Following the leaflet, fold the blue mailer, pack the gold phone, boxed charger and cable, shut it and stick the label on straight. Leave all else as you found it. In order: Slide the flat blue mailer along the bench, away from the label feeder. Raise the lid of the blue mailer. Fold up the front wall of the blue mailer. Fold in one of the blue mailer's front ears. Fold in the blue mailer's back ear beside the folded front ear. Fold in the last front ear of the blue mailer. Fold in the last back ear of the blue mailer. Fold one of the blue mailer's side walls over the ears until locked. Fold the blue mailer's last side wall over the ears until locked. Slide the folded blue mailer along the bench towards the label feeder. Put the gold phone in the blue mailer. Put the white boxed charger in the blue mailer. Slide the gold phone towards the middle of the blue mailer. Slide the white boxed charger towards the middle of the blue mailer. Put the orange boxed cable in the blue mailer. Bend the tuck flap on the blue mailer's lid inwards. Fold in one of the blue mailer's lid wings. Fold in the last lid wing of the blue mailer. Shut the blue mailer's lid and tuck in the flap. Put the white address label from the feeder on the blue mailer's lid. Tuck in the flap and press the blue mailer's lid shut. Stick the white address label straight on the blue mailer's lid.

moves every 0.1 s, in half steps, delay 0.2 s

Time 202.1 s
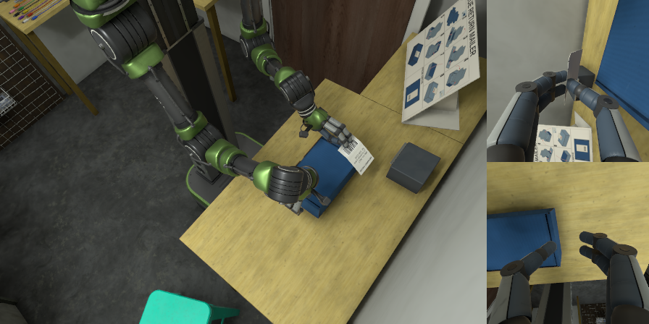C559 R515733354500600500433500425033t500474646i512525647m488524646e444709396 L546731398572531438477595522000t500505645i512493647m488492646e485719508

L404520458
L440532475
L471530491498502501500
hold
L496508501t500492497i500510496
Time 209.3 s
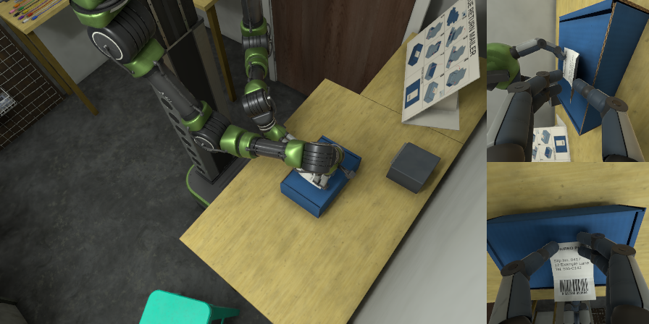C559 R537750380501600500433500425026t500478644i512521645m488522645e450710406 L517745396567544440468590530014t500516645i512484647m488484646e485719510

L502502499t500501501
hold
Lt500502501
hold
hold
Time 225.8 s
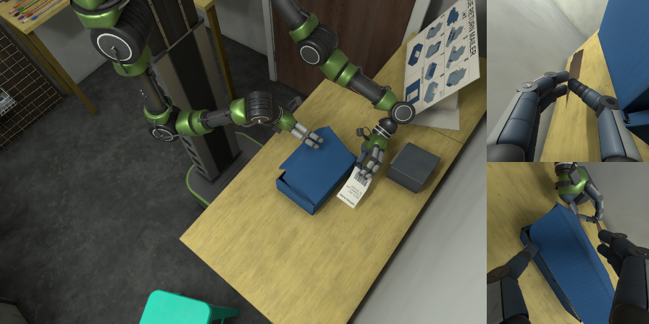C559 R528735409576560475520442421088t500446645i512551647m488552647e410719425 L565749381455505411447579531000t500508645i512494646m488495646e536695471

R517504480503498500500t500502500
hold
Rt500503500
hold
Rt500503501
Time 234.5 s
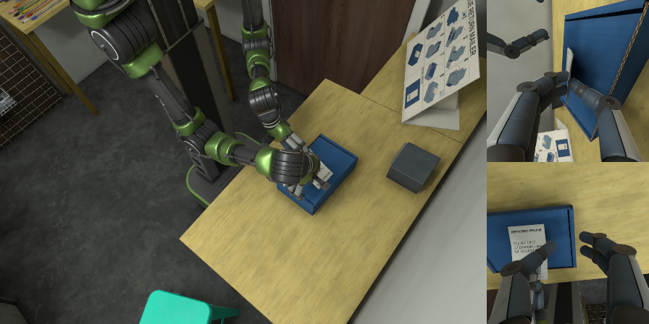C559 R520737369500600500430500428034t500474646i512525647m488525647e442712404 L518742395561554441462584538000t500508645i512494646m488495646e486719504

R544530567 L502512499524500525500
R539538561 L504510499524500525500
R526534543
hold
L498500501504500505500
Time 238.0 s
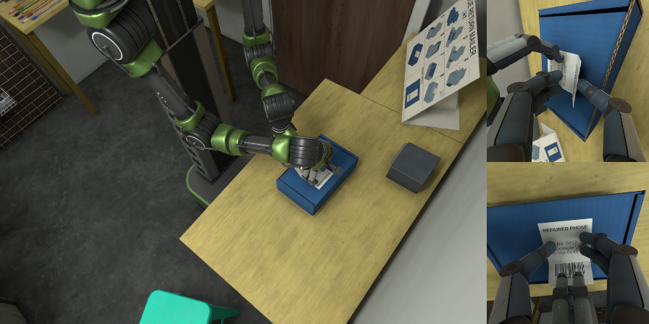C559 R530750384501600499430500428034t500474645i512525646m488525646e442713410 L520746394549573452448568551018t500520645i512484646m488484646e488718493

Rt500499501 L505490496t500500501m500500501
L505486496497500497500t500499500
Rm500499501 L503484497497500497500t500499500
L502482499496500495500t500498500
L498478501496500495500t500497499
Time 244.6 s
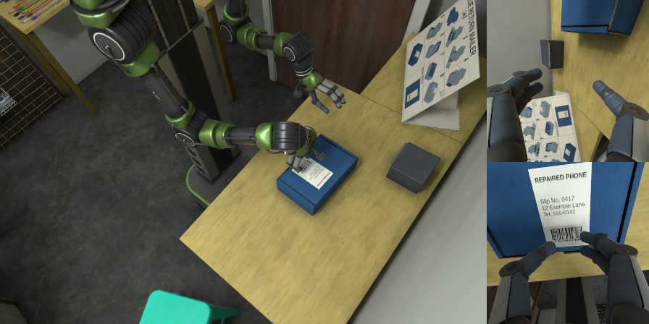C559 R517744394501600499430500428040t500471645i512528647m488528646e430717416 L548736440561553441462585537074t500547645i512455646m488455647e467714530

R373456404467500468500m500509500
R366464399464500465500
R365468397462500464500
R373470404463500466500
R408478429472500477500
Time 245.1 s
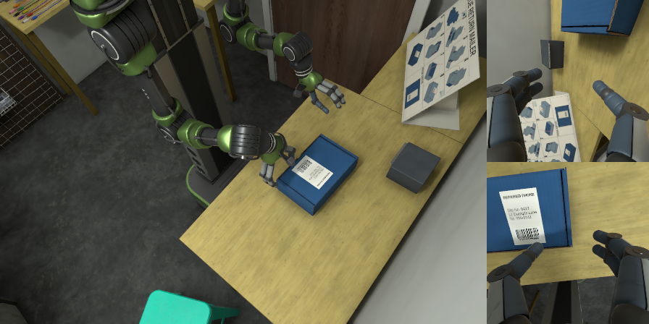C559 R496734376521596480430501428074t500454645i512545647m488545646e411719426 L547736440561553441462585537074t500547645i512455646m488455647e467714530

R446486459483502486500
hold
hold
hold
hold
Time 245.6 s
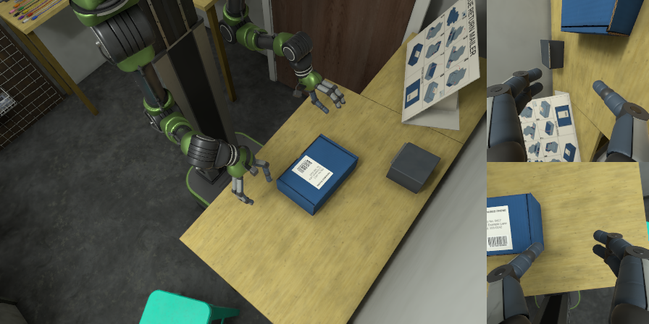C559 R482731364534588467430500428074t500454645i512545647m488545646e407718434 L547736440561553441462585537074t500547645i512455646m488455647e467714530

hold
hold
hold
hold
hold
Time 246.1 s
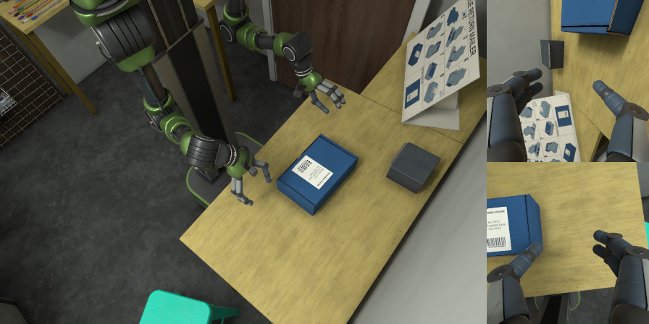C559 R482731364534588467430500429074t500454645i512545647m488545646e406718434 L547736440561553441462585537074t500547645i512455646m488455647e467714530

hold
hold
hold
hold
hold
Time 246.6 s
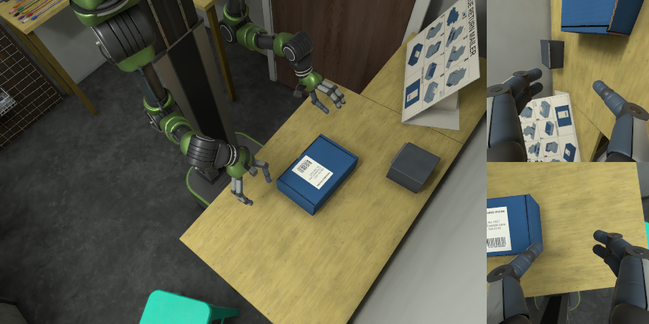C559 R482731364534588467430500429074t500454645i512545647m488545646e406718434 L547736440561553441462585537074t500547645i512455646m488455647e467714530

done
